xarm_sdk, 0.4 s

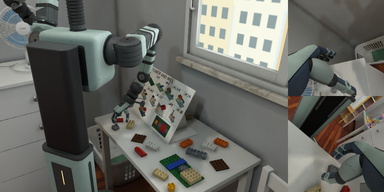R 242 -62 67, 0 0 -100, -73 68 0, 47, tips 12 9 105, 20 69 106, 5 70 106, -8 34 55. L 276 429 467, 0 0 -100, -100 0 0, 81, tips 13 10 103, 18 -89 104, 3 -90 105, -11 -90 102. Base. Camera -792 -671 792, 82 38 -43, 41 -91 -1
right.set_servo_cartesian([241.8, -62.5, 67.0, 179.8, -0.2, -132.9])
right.set_gripper_position(500)
right.move_thumb(12.4, 9.5, 104.6)
right.move_index(20.1, 69.3, 105.7)
right.move_middle(5.3, 69.6, 105.6)
right.move_ring(-8.3, 33.7, 55.2)
left.set_servo_cartesian([276.1, 429.0, 466.7, 179.9, -0.1, -90.0])
left.set_gripper_position(850)
left.move_thumb(12.6, 10.3, 103.3)
left.move_index(17.7, -89.0, 104.3)
left.move_middle(3.3, -89.5, 105.2)
left.move_ring(-10.5, -90.1, 102.1)
base.move(0.0, 0.0, 0.0)

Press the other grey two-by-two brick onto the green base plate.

right.set_servo_cartesian([263.5, -10.5, 53.3, 180.0, -0.3, -115.2])
right.set_gripper_position(506)
right.move_thumb(12.5, 9.4, 104.6)
right.move_index(20.1, 69.2, 105.6)
right.move_middle(5.3, 69.3, 105.5)
right.move_ring(-8.3, 33.8, 55.6)
left.set_servo_cartesian([276.1, 429.7, 466.4, 179.9, 0.0, -90.0])
base.move(-0.1, -0.1, 0.0)
